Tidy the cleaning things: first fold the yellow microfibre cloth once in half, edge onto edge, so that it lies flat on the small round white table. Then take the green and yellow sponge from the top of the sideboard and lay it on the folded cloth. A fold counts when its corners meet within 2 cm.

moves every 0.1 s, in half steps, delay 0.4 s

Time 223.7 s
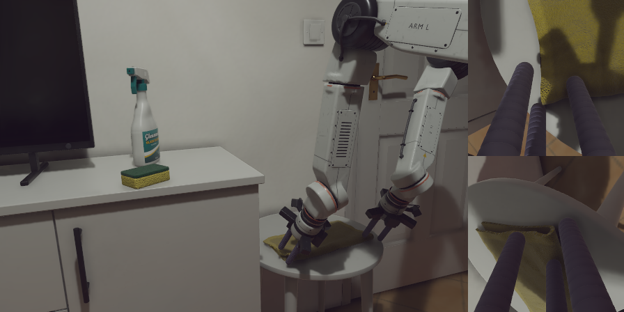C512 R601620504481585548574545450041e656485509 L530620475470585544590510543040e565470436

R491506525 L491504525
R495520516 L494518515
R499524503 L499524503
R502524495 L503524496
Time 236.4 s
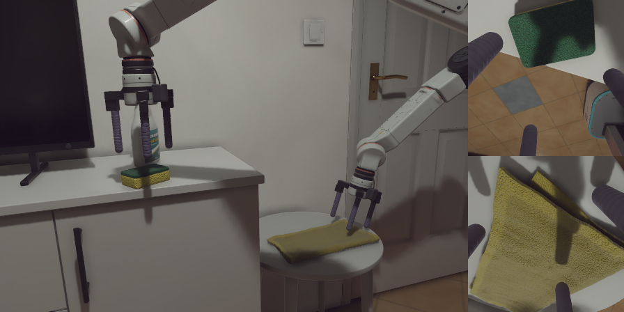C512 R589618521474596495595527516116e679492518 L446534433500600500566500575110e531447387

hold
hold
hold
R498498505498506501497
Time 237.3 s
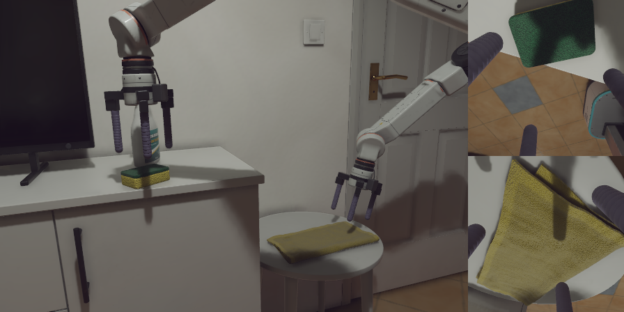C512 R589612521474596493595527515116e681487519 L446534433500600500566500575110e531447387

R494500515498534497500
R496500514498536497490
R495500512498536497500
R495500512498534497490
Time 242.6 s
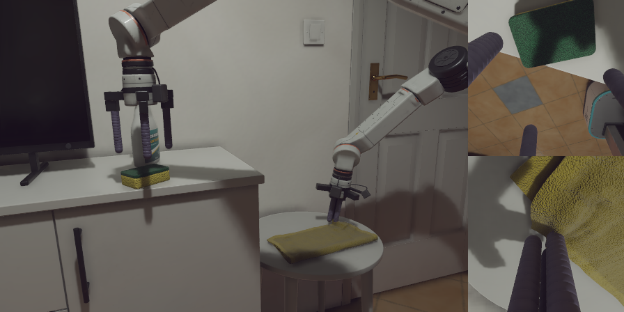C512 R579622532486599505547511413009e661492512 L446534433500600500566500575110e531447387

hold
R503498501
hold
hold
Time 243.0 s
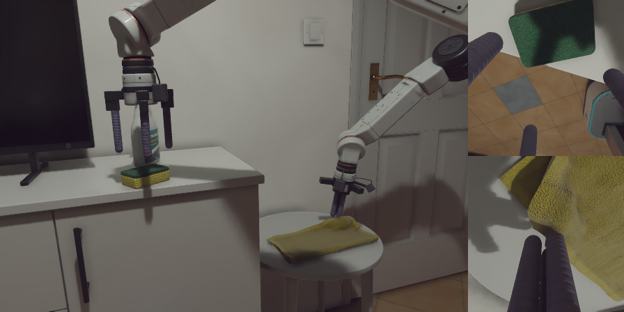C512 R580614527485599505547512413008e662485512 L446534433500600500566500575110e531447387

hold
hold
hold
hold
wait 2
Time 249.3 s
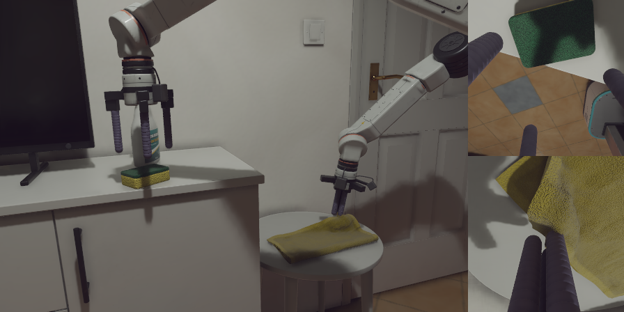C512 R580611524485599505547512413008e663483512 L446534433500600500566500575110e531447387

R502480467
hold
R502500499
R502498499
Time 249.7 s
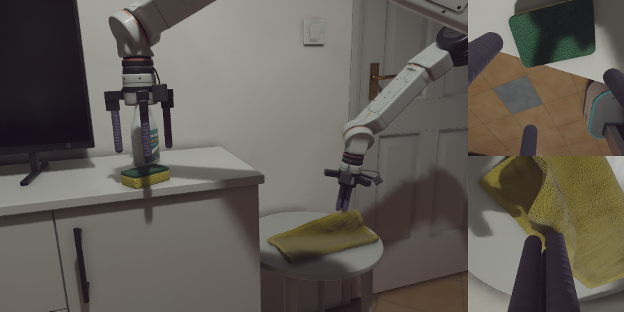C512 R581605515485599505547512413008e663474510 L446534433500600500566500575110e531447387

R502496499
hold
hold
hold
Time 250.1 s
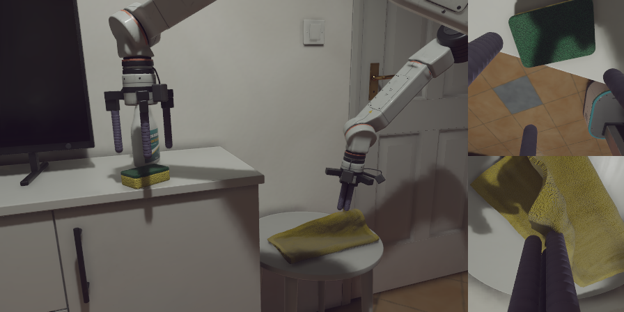C512 R581602511486599505547511413008e662472510 L446534433500600500566500575110e531447387

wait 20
R504492486
R503486473
R505482463
R504480459
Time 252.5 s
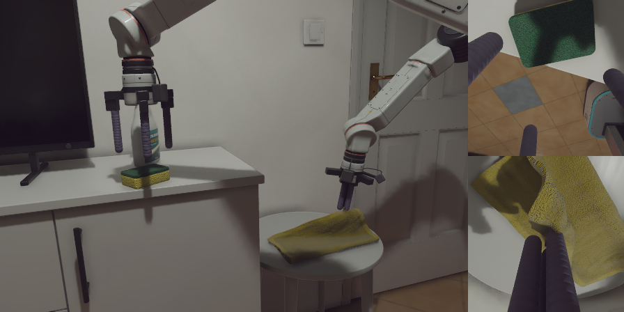C512 R581602511486599505547511413008e662472510 L446534433500600500566500575110e531447387

R504484461
R504490470
R505496484
R503498494
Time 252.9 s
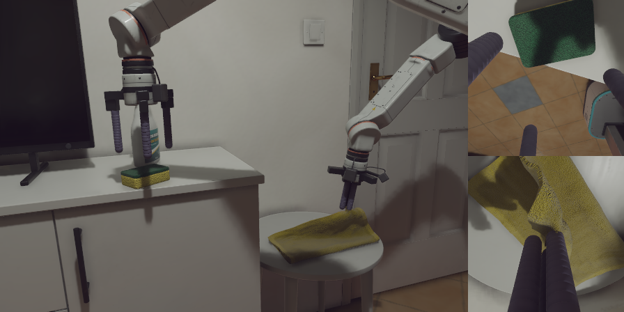C512 R581599505485599505547512413008e662469508 L446534433500600500566500575110e531447387

hold
hold
hold
R503500501
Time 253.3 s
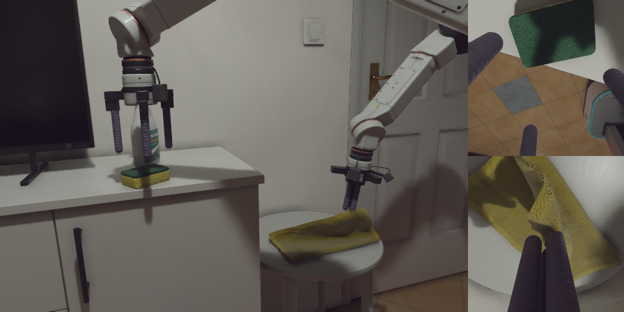C512 R581598500485599505547512413008e661466507 L446534433500600500566500575110e531447387

R503506510502500499500
R505514518
R506522527503500496500
R508528535503500494500
R508530539504500491500
R508532544504500491500
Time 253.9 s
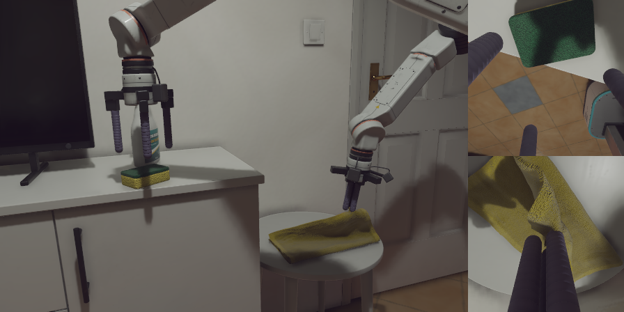C512 R581598500486599505547512413008e661466507 L446534433500600500566500575110e531447387

R507532546504500491500
R507524537505500493500
R505510518
hold
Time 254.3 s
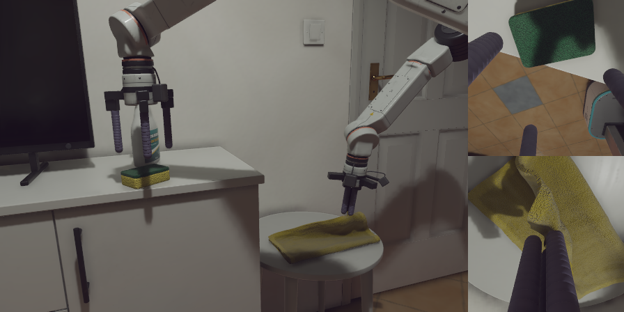C512 R583604507490599507548511413008e659472508 L446534433500600500566500575110e531447387

hold
R502498499
hold
hold
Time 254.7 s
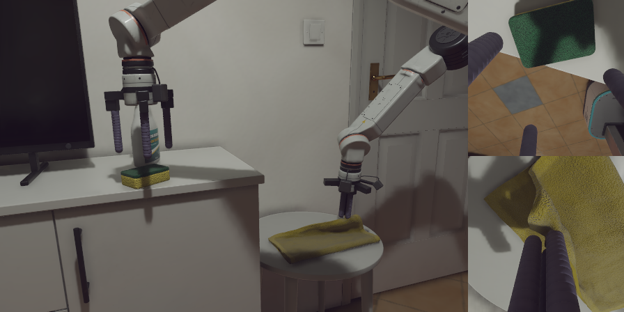C512 R584610515496599510548511413008e656477508 L446534433500600500566500575110e531447387

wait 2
R503500501
R504506511
R505512522501500497500
R507518528502500495500
R507520533503500494500
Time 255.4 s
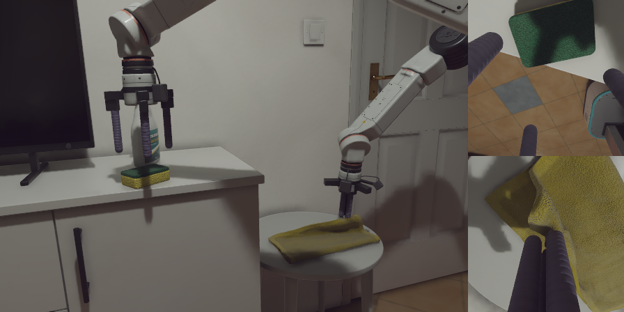C512 R584610515496599510548511413008e656477508 L446534433500600500566500575110e531447387

R508520535505500493500
R507518533503500494500
R506512527503500496500
R506508519
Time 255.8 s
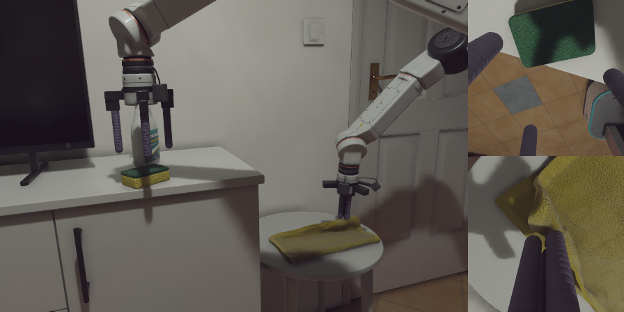C512 R584614521499599511549510413008e656480508 L446534433500600500566500575110e531447387

R505502509502500499500
R504500503
hold
hold
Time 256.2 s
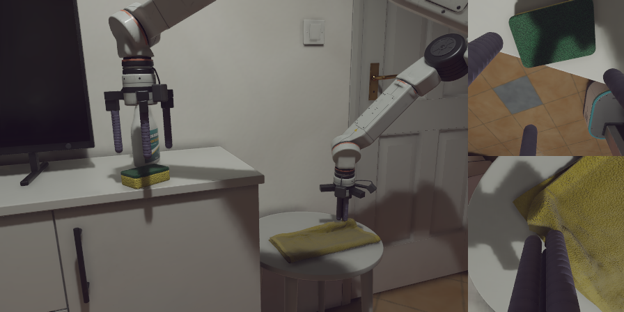C512 R585617527503599513549510413008e654485507 L446534433500600500566500575110e531447387

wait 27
R510498506500500500525
R518498513500500500540
R521498518500500500540
R520496516500500500540
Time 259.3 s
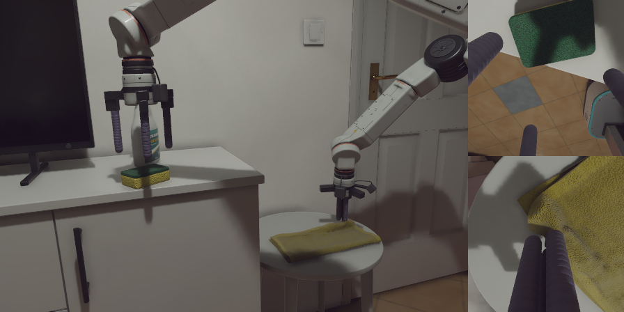C512 R586618528504599513549510413008e653486507 L446534433500600500566500575110e531447387

R514494508501500502525
R505490502
R502482499500500500500
R502472499
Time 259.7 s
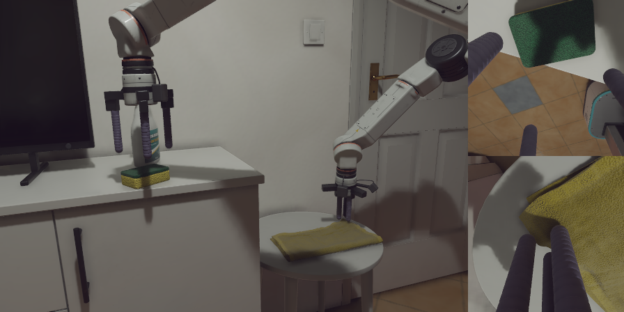C512 R589618531504599513549510413033e656485509 L446534433500600500566500575110e531447387

R502462499
R502456499
R502458499
R502468499
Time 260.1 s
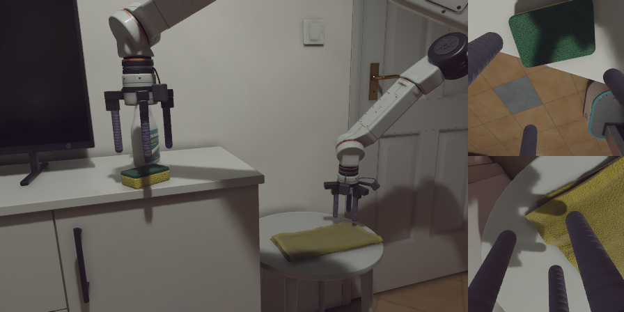C512 R590616532503599514549510414058e657484509 L446534433500600500566500575110e531447387

R502482499
hold
R503498501
hold
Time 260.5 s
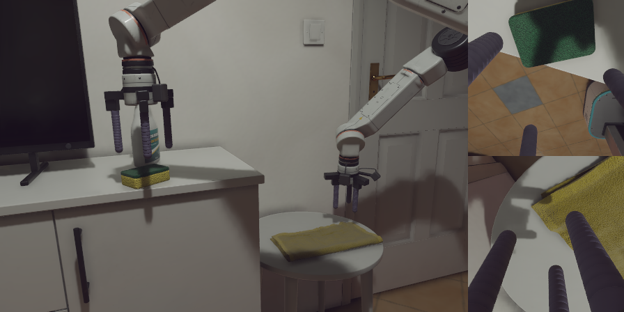C512 R590607532503599514549510414058e660477510 L446534433500600500566500575110e531447387

R503500501500500500494
R501504511501504502500
R498508522500508504472
R498518529499514507500
R497526531499520510485e498534505
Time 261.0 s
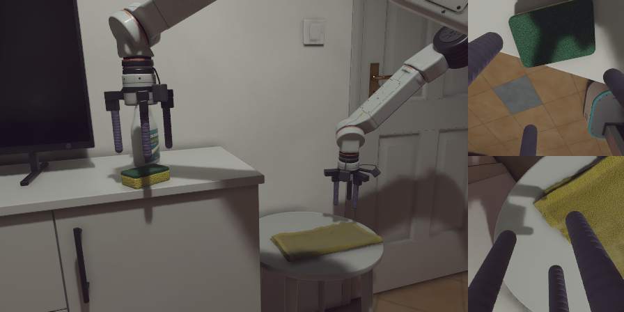C512 R590605532504599514549510413058e660476510 L446534433500600500566500575110e531447387

R496534530500524512500
R497540524500524512500
R500544516500518509500
R500544512501512506500
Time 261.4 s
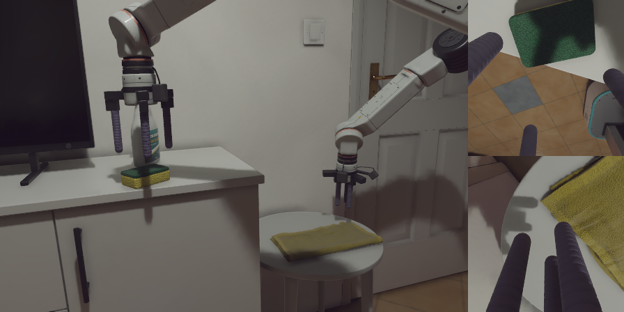C512 R589609537501599513541512410024e661479511 L446534433500600500566500575110e531447387

R500540504500506504500
R501532502
R501522502
R502514499
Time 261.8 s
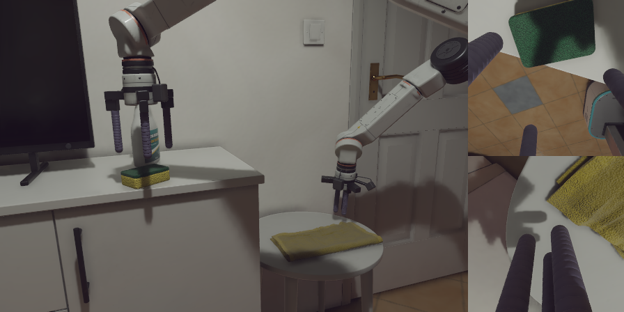C512 R589618542496599513526513404020e661487512 L446534433500600500566500575110e531447387

R503504496
R504500491
R507498487
R508498486
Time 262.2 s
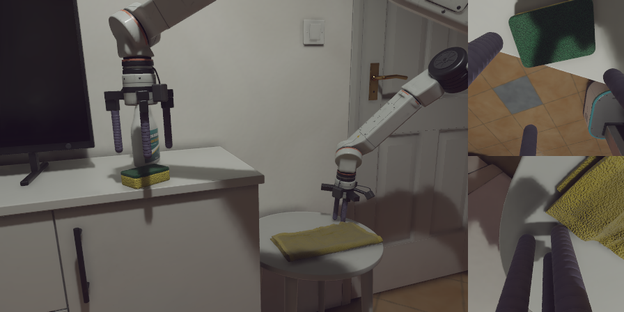C512 R588625543495599513524514404020e660494512 L446534433500600500566500575110e531447387

R508498486
R507498487501500497500
R507498487
R507496487500500500500
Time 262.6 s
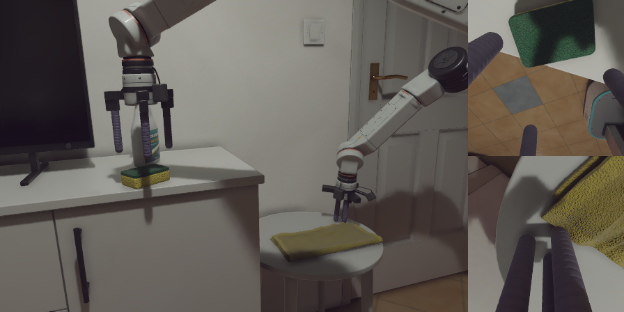C512 R589626541495599513524514404020e660494512 L446534433500600500566500575110e531447387

R508496489
R506498490
R503498494
hold
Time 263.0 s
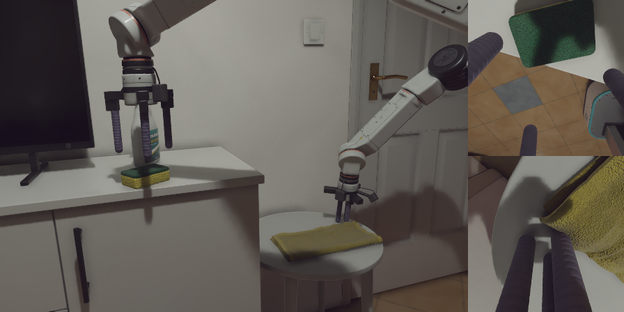C512 R590626538496599513524514404020e660492511 L446534433500600500566500575110e531447387

hold
R501496502
R498496505
R498498508
R498498508
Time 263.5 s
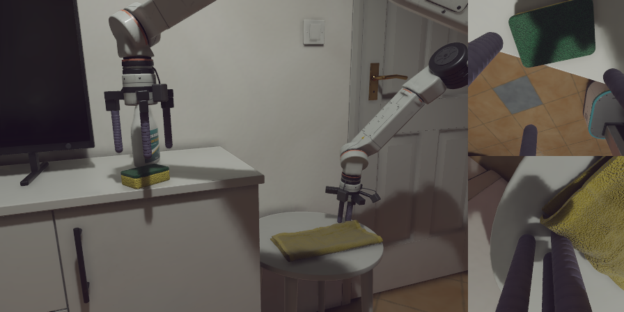C512 R591625536496599513524514404020e660491511 L446534433500600500566500575110e531447387

R498498508
R499498510
R499496510
R499492510
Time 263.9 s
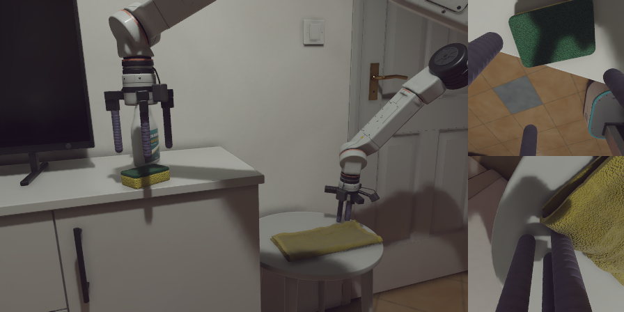C512 R590625537496599513524514404020e660491511 L446534433500600500566500575110e531447387

R501482506
R505472504
R512466500
R516464500
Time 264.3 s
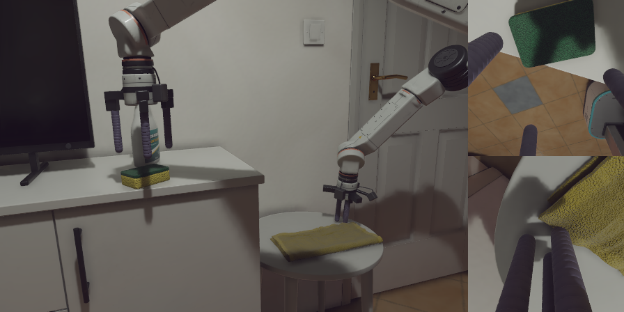C512 R589625540496599513524514404020e660493511 L446534433500600500566500575110e531447387

R518466499
R516474500e507478501
R512486500e502490499
hold
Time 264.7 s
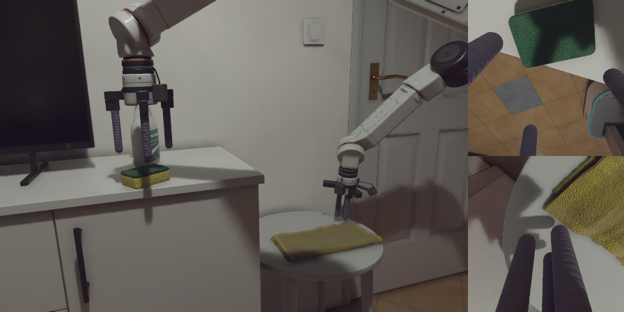C512 R590620541496599513524514404020e662489512 L446534433500600500566500575110e531447387

hold
hold
R491502491499490503520
R481510483497480504521
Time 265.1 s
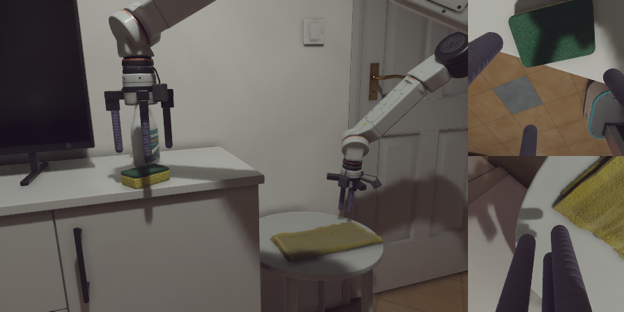C512 R593614541496599513524514404020e665483513 L446534433500600500566500575110e531447387

R481520483496476505500
R485528485496474505500
R490530490497482504500
R497530495499494503500
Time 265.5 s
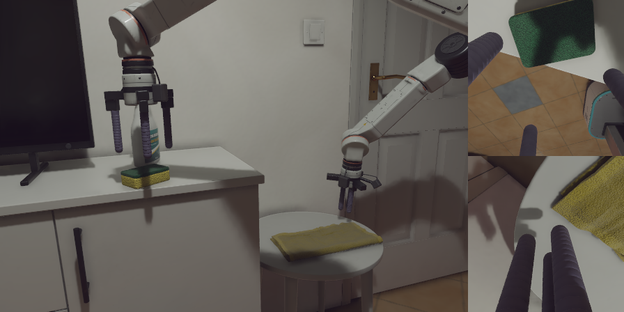C512 R593615541496599513525514404020e665484513 L446534433500600500566500575110e531447387

R501524497
R502516499
hold
R502500499500500500491
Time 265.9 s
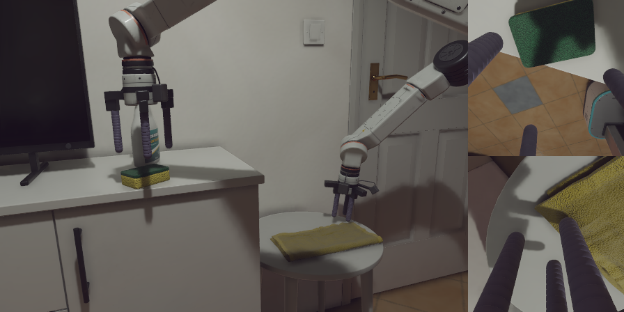C512 R588621537491599509542512410041e664490513 L446534433500600500566500575110e531447387

R500502496
R496500493500500500481
R495500491
R495500491500500500490
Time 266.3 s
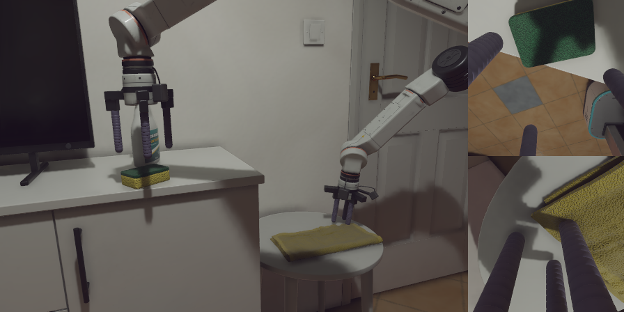C512 R588625537490599509543512410041e664493513 L446534433500600500566500575110e531447387

R497500490
R498500492502500499488
R498500492
R498500492
